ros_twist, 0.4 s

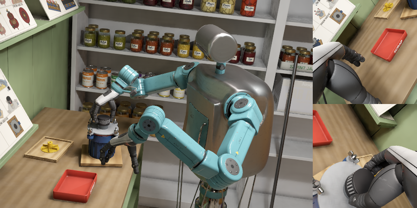R 485 -188 1047, -1 0 -100, 100 3 -1, 47, tips 15 15 124, 21 78 125, 4 77 125. L 529 291 1089, 0 0 -100, -71 71 0, 96, tips 15 12 123, 21 -106 124, 4 -106 125. Base. Camera 861 1459 1760, -33 -88 -35, -94 31 9

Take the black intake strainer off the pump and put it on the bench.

right_twist: {linear: {x: 0.001, y: 0.000, z: 0.030}, angular: {x: 0.00, y: 0.00, z: 0.00}}
right_gripper: {position: 0.032}
right_thumb: {thumb_x: 0.000, thumb_y: 0.000, thumb_z: 0.000}
right_index: {index_x: 0.000, index_y: 0.000, index_z: 0.000}
right_middle: {middle_x: 0.000, middle_y: 0.000, middle_z: 0.000}
left_twist: {linear: {x: 0.000, y: 0.000, z: 0.000}, angular: {x: 0.00, y: 0.00, z: 0.00}}
left_gripper: {position: 0.096}
left_thumb: {thumb_x: 0.000, thumb_y: 0.000, thumb_z: 0.000}
left_index: {index_x: 0.000, index_y: 0.000, index_z: 0.000}
left_middle: {middle_x: 0.000, middle_y: 0.000, middle_z: 0.000}
cmd_vel: {linear: {x: 0.000, y: 0.000}, angular: {z: 0.000}}
